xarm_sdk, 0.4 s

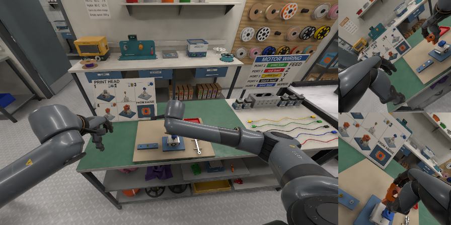R 608 -123 152, 0 1 -100, 99 -14 0, 45, tips 16 16 124, 26 77 125, 6 78 125, -13 42 56. L 488 156 265, 0 0 -100, -99 16 0, 68, tips 17 -5 124, 27 -89 125, 6 -89 124, -13 -40 67. Camera 132 -19 668, 73 -17 -66, -22 -98 0
right.set_servo_cartesian([607.6, -123.3, 152.0, 179.9, -0.6, 81.7])
right.set_gripper_position(396)
right.move_thumb(16.3, 16.3, 123.6)
right.move_index(26.3, 77.3, 124.7)
right.move_middle(5.6, 77.7, 124.5)
right.move_ring(-13.5, 42.2, 56.3)
left.set_servo_cartesian([487.6, 156.0, 264.7, -179.9, 0.0, -99.1])
left.set_gripper_position(598)
left.move_thumb(16.8, -4.7, 123.8)
left.move_index(27.4, -88.7, 125.0)
left.move_middle(5.6, -88.9, 124.4)
left.move_ring(-13.1, -40.3, 66.7)

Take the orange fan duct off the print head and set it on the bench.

right.set_servo_cartesian([682.5, -80.5, 113.9, 179.4, -1.0, 81.7])
right.set_gripper_position(262)
right.move_thumb(19.7, 49.4, 114.6)
right.move_index(24.4, 57.8, 120.7)
right.move_middle(5.6, 61.2, 120.3)
right.move_ring(-13.4, 42.2, 56.3)
left.set_servo_cartesian([488.0, 156.7, 264.4, -179.9, 0.0, -99.1])
left.set_gripper_position(604)
left.move_thumb(16.9, -4.0, 123.4)
left.move_index(27.5, -88.9, 125.0)
left.move_middle(5.6, -88.7, 124.5)
left.move_ring(-13.1, -40.4, 66.7)
